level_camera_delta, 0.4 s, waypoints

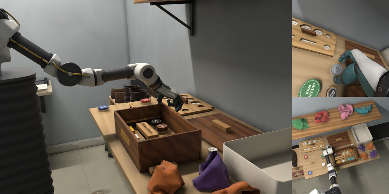R 83 417 1252, -2 98 21, 100 0 8, 56, tips 15 11 125, 24 82 125, 6 82 125, -10 41 66, -21 39 59. Base. Camera 476, -2 27 96, 100 6 0

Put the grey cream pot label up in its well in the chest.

R499522500500500500501t500500500i500500500m500500500r500500500l500500499 B500500500
